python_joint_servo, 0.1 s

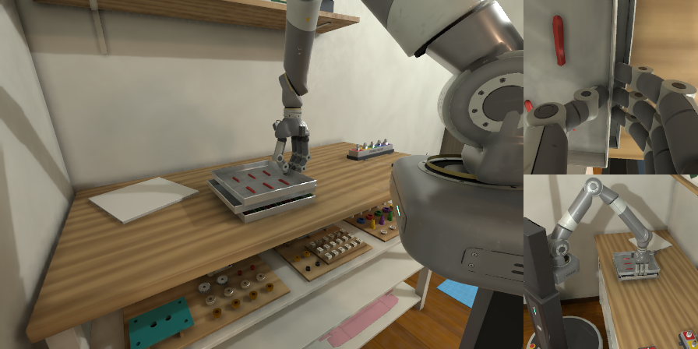R joints 9 36 -41 110 22 55 44, 449 -326 75, 3 4 -100, -63 -78 -5, 1, tips 0 -14 176, 30 10 178, 0 10 178, -30 10 178. Torso joints 762. Base. Camera 226 454 332, 37 -87 -32, -92 -38 -3
arm.servo_j([0.150, 0.634, -0.718, 1.925, 0.383, 0.965, 0.761])
arm.gripper.move(0.001)
arm.move_thumb(0.000, -0.014, 0.176)
arm.move_index(0.030, 0.010, 0.178)
arm.move_middle(0.000, 0.010, 0.178)
arm.move_ring(-0.030, 0.010, 0.178)
torso.move(0.762)
base.move(0.000, 0.000, 0.000)

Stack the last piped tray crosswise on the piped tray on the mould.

arm.servo_j([0.146, 0.627, -0.723, 1.924, 0.374, 0.974, 0.764])
arm.gripper.move(0.007)
arm.move_thumb(0.000, -0.018, 0.175)
arm.move_index(0.030, 0.014, 0.177)
arm.move_middle(0.000, 0.014, 0.177)
arm.move_ring(-0.030, 0.014, 0.177)
